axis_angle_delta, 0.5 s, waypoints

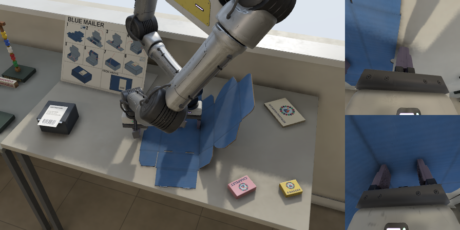R 31 -76 795, 0 0 -100, 82 -57 0, 64. L 236 -122 809, 0 0 -100, 83 -56 0, 0. Base. Camera 558 761 1778, -35 -64 -69, -87 49 -2

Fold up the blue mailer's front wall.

right position: 0.0 -0.1 -0.8; rotation: 0.33 0.94 -0.07 0.1
left position: -0.2 0.2 -0.8; rotation: -0.17 -0.15 -0.97 0.5; gripper: 0.0
